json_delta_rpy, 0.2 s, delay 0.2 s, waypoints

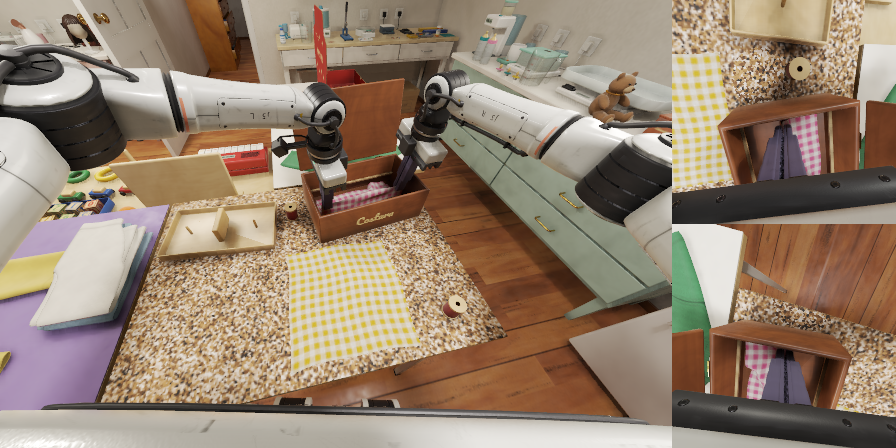R 645 -169 64, 13 10 -99, -92 -35 -15, 2. L 566 33 65, 16 1 -99, 92 36 15, 2. Base. Head 1 50. Camera 147 1 480, 64 1 -77, 2 -100 0

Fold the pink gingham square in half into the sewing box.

{"right": {"position": {"x": -20.7, "y": -6.3, "z": -24.5}, "rotation": {"roll": -2.4, "pitch": 5.2, "yaw": -0.1}}, "left": {"position": {"x": -20.1, "y": -8.1, "z": -24.6}, "rotation": {"roll": -2.1, "pitch": 5.2, "yaw": -0.1}, "grip": 0.01}, "base": {"forward": -0.2, "left": -0.2, "turn_left": 0.0}, "head": {"pan": -0.1, "tilt": 0.0}}
